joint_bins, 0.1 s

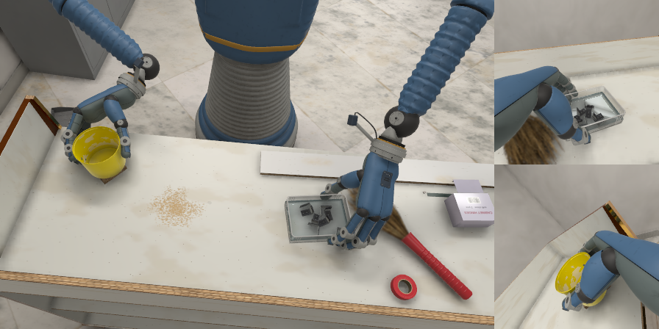R joints 75 52 69 113 -10 86 15, 776 -362 76, 92 24 -31, 25 -97 0, 115, tips 26 -4 198, 36 138 200, 7 137 200, -22 136 194. L joints 113 38 27 87 7 7 -25, 854 325 39, 16 -43 -89, -98 -19 -9, 115, tips 27 -1 199, 37 -141 200, 7 -141 200, -22 -140 193. Torso joints 226. Camera 1263 98 936, -52 -3 -86, -14 99 5

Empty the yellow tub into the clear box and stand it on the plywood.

128 128 128 128 128 128 128 168 128 121 127 128 134 128 128 131 129 128 130 128 128 128 128 128 128 128 128 166 128 136 129 128 121 130 128 122 129 128 123 129 128
